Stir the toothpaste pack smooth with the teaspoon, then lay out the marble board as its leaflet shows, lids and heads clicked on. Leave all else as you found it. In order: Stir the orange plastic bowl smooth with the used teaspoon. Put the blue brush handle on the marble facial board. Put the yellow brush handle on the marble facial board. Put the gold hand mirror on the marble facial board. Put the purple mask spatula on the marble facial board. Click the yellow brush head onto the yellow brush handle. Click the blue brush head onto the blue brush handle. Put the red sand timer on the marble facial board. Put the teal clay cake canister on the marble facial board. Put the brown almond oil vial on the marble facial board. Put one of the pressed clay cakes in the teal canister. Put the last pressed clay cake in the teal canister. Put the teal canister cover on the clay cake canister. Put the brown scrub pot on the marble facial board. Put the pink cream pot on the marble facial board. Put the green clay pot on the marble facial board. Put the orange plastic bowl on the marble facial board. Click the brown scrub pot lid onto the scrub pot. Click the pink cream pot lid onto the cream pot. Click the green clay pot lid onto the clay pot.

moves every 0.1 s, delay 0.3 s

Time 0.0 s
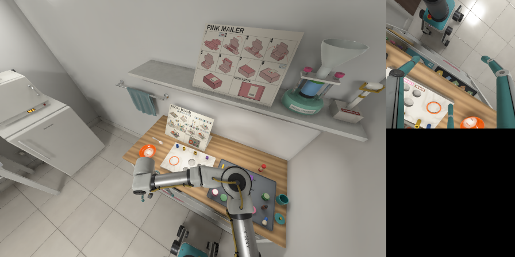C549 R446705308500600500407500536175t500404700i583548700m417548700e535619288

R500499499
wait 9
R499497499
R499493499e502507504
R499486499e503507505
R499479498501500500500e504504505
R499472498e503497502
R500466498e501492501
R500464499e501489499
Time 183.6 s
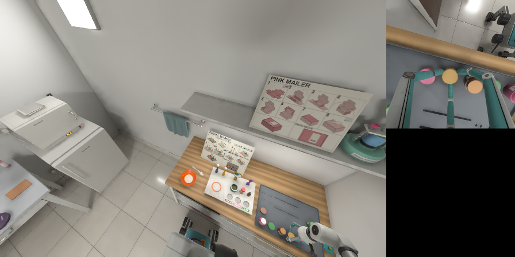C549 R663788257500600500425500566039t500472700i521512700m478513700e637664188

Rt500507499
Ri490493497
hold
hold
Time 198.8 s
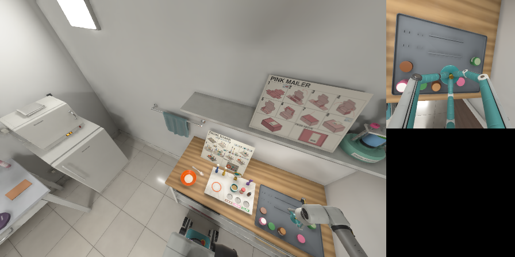C549 R661755280530595506566484426009t500490699i511506699m491505699e637662189

R437499540500483501500t500511497i485491494m515493494
R437498539500483500500t500512496i483490493m517492493
R437498539500483500500
R437499539500482500500t500507497i488493495m511494495
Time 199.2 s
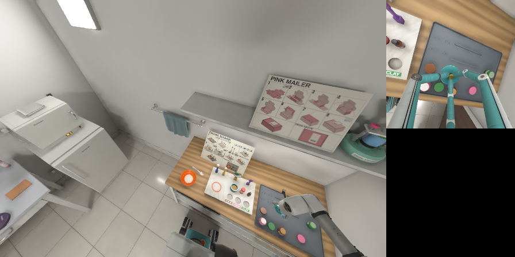C549 R642755293527596511579485440009t500490699i511506699m491505699e641662200

R437499539500482501500e501497555
R437499539500482501500
R437498540500482501500i488494496
R437499539500482500500
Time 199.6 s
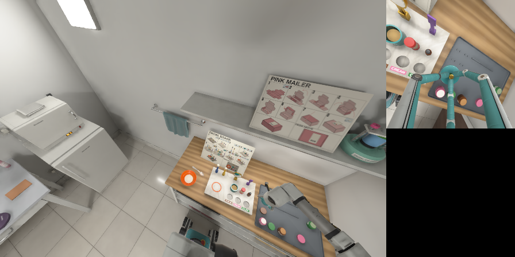C549 R623755306525596516588484456009t500490699i511506699m491505699e643661216

R437500539500482500500
R438505539500483500500t500508498i487493495m513494495e485503561
R441512538501483501500t500510497i486492494m514493494e481503559
R449526532501483501500t500511496i484491493m516492493e482511549
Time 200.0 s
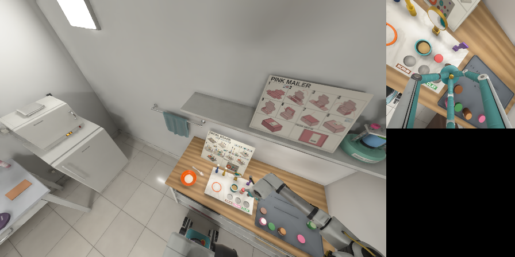C549 R603756318521596520595485474009t500490698i511506699m491505699e642660236

R461537524501484501500t500512496i483490493m517492493
R474539514500487500500t500510497i485491494m515493494
R485532507500491500500t500511496i483490493m517491493
R493519503
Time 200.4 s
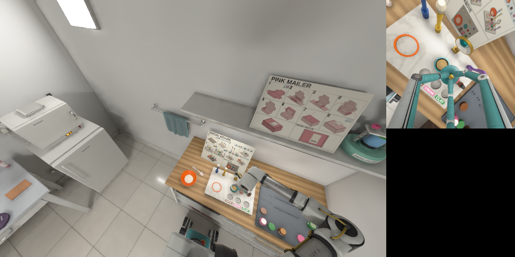C549 R586760330516596523599485492009t500490699i511506699m491505699e637661255

R497509501501497500500t500507498i488493496m512494496
hold
hold
R499499499500500500500
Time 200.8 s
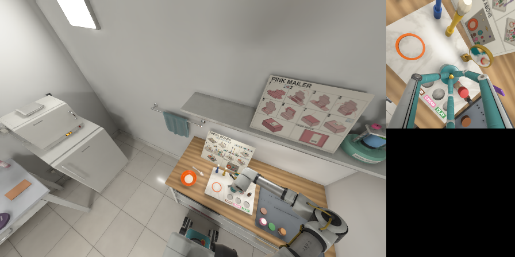C549 R581770333514596524599485502009t500490699i511506699m491505699e634667262

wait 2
R500500500497500501500
R502501500495500502500
R502503501
R501504500
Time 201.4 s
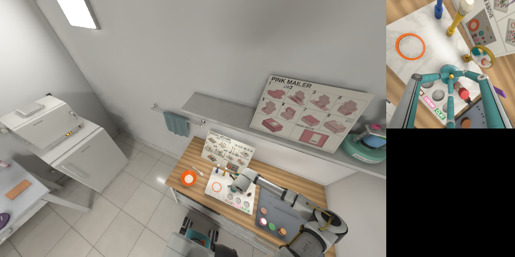C549 R581771333514596525599485503009t500490699i511506699m491505699e634667262

R499505500
R499505499
hold
R499502500
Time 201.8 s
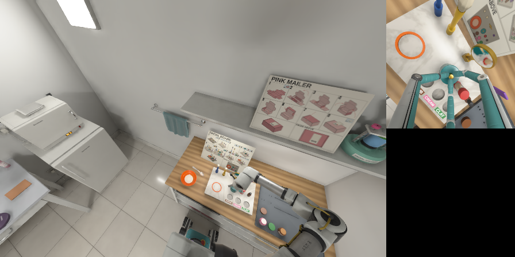C549 R582772333512597521599487503009t500490699i511506699m491505699e633668262

hold
hold
hold
hold
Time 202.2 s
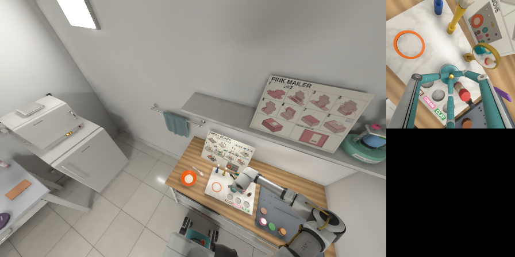C549 R582774333512597521599487503009t500490699i511506699m491505699e633669262

hold
R499499499
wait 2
Rt500504499i494497498m506497498
R499498499t500501500i499500500m500500501
Rt500499500i501500500m499500500
Rt500498500i501501500m499501500
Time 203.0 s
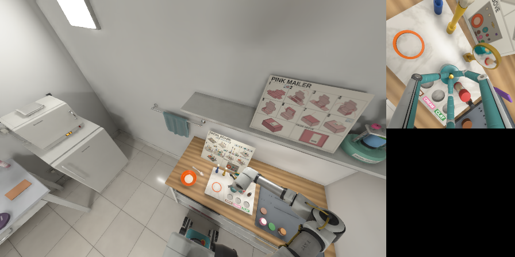C549 R582774333512597521599487503009t500490699i511506699m491505699e633669262

Rt500498499i502501499m499501499
R499497500t500497500i502501500m498501500
R499491500500501500500t500496500i503502500m496502500
R500482498500503501500i501501500
R508472490499510502500t500492500i506504500m493505500
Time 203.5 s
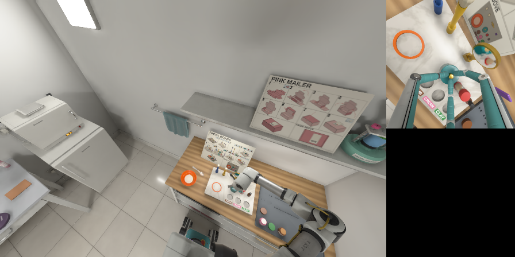C549 R582774333512597521599487503014t500487699i513507699m489506699e633669262

R518466480499518503500t500488500i510506500m489507500
R532471466498525504500t500484500i513508500m486508500e519487454
R542481456498528504500e521490442
R549491449498530505500e520494432
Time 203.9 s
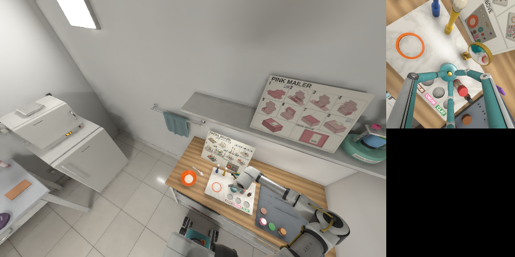C549 R583768331512597520599489498028t500479699i518510700m483510700e634667260

R551496446498531505500
R552497446498531505500
R552498445498531504500
R553498446498531504500
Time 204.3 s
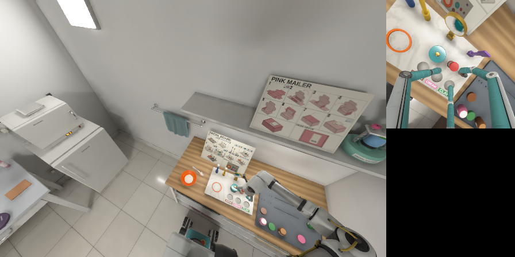C549 R597763318512598515595493469054t500466699i529517700m471517700e640664245

R553499445498531504500
R553498446498531505500
R552499445498531505500
R553498446499531505500
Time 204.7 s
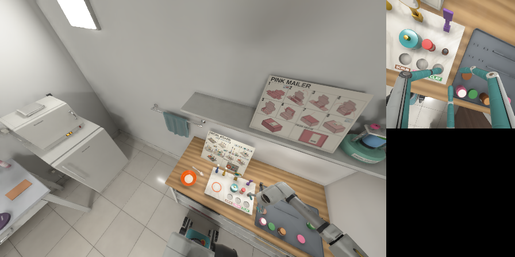C549 R613763301511599509579497439055t500466699i529517700m471517700e643664222

R553499445498531504500
R553502446498531504500
R551508447498531504500e484500453
R545522454498530504500e487502468
